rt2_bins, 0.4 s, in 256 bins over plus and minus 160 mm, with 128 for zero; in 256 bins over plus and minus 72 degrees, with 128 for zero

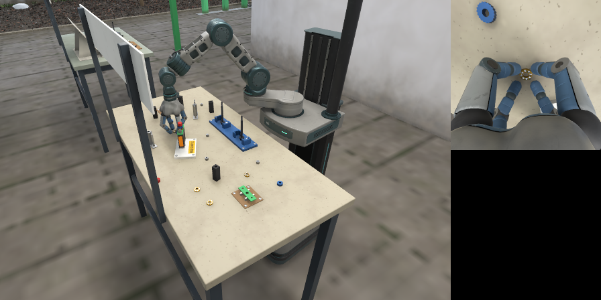R 540 -277 20, 0 0 -100, 0 100 0, 31, tips 0 -25 158, 25 0 158, 0 25 158, -25 0 158. Base. Camera 1042 828 732, -48 -66 -58, -80 60 -2

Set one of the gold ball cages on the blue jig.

0 128 128 128 128 128 128 236 128 131 127 124 128 127 128 124 127 132 128 127 128 128 128
